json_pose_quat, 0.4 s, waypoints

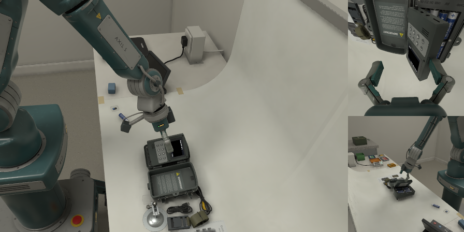R 454 -66 121, 29 -29 -91, -5 95 -31, 70. Base. Camera 348 -557 742, 16 69 -71, 98 -17 6
{"arm": {"position": [0.454, -0.066, 0.121], "rotation": [0.141, -0.047, 0.977, -0.153], "gripper": 0.070}, "base": [0.000, 0.000, 0.000]}

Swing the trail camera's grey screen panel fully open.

{"arm": {"position": [0.455, -0.083, 0.122], "rotation": [0.148, -0.049, 0.986, -0.058]}}
